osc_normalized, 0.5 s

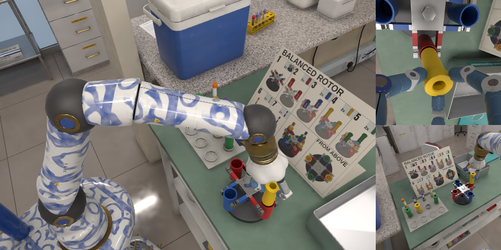R 391 -408 1086, 17 -21 -96, 61 -75 27, 33, tips 0 -25 146, 21 11 146, -21 12 146. Camera 8 -484 1741, 50 43 -76, 59 -81 -7

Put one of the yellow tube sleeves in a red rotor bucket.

[0.003, 0.000, -0.184, 0.000, 0.000, 0.000, 0.76, 0.000, 0.000, 0.000, 0.000, 0.000, 0.000, 0.000, 0.000, 0.000]
